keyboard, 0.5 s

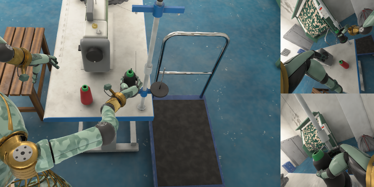R 35 925 689, -6 23 97, 100 0 6, 41, tips 13 10 105, 18 63 105, 4 65 106. L -282 799 599, 0 100 0, -67 0 -75, 81, tips 13 10 103, 18 -89 104, 3 -89 105. Camera 1941, 7 83 55, 100 -8 0

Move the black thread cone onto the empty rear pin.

R> r43 x17 thumb 1 11 -2 index -1 -8 -2 middle 0 -7 -1 L> w1
